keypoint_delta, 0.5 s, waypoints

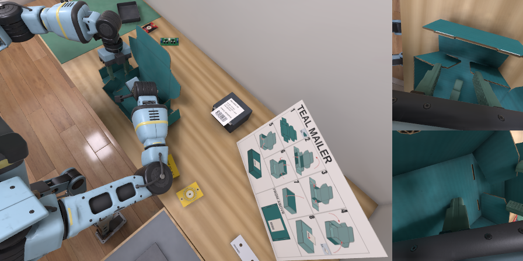R -240 752 552, -42 75 51, -50 -66 56, 0. L -292 686 601, -9 98 -17, 73 18 66, 58. Base. Camera 769, 4 89 45, 100 -5 0

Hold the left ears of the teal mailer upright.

R499508500499501497499502497 L497515498505491506545515542 B500500500
